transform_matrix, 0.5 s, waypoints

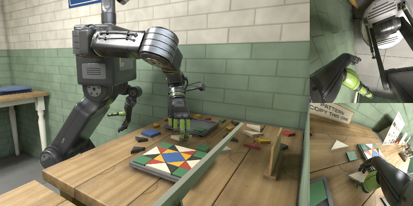R 381 -166 850, 0 0 -100, 30 -95 0, 30, tips 16 25 124, 23 69 125, 6 71 125, -10 40 61, -21 40 55. L -62 193 755, -86 -22 -46, -39 -32 87, 96, tips 15 12 123, 21 -106 124, 4 -106 125, -13 -107 122, -28 -104 102. Base. Camera 478 -936 1135, -25 95 -21, 97 26 0
right matrix: 0.954 0.299 0.001 0.381 0.299 -0.954 0.003 -0.166 0.002 -0.003 -1.000 0.850; gripper: 0.030; thumb: 0.016 0.025 0.124; index: 0.023 0.069 0.125; middle: 0.006 0.071 0.125; ring: -0.010 0.040 0.061; little: -0.021 0.040 0.055
left matrix: 0.334 -0.385 -0.860 -0.062 -0.923 -0.319 -0.216 0.193 -0.191 0.866 -0.462 0.755; gripper: 0.096; thumb: 0.015 0.012 0.123; index: 0.021 -0.106 0.124; middle: 0.004 -0.106 0.125; ring: -0.013 -0.107 0.122; little: -0.028 -0.104 0.102
base: 0.000 0.000 0.000

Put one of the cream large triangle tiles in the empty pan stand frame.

right matrix: 0.832 0.554 0.004 0.369 0.554 -0.832 -0.002 -0.102 0.003 0.004 -1.000 0.876; gripper: 0.015; thumb: 0.016 0.032 0.122; index: 0.023 0.065 0.124; middle: 0.006 0.066 0.124; ring: -0.010 0.041 0.057; little: -0.021 0.041 0.052
left matrix: 0.336 -0.391 -0.857 -0.062 -0.923 -0.318 -0.217 0.193 -0.188 0.864 -0.467 0.755
